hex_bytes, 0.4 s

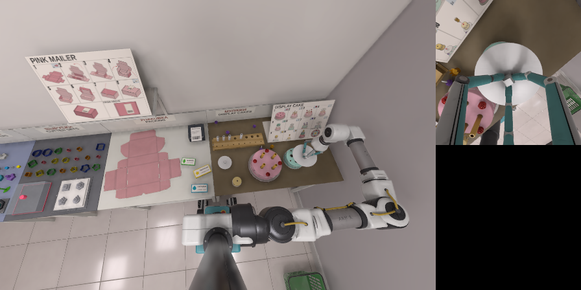R 552 954 371, 0 100 0, 34 0 -94, 18, tips 0 -16 198, 12 8 198, -13 8 199. Base. Camera 1113, -1 91 42, 100 1 0

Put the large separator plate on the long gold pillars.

3816F96A27F47F2769FB28008008008008008007F47F2800800800800
